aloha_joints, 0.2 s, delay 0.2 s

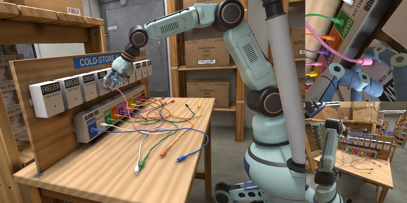R joints -22 7 85 -23 44 31, 592 164 215, 58 1 -81, 81 2 58, 34, tips 0 28 102, 20 11 147, -20 11 146. Torso joints 81. Base. Camera 103 909 371, 37 -89 -26, -93 -36 -8
[-0.390, 0.114, 1.484, -0.410, 0.775, 0.550, 0.24, 0.000, 0.028, 0.102, 0.020, 0.011, 0.147, -0.020, 0.011, 0.146, 0.081, 0.000, 0.000, 0.000]

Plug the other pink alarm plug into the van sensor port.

[-0.392, 0.110, 1.491, -0.412, 0.776, 0.554, 0.22, 0.000, 0.028, 0.102, 0.017, 0.010, 0.147, -0.017, 0.010, 0.146, 0.081, 0.000, 0.000, 0.000]
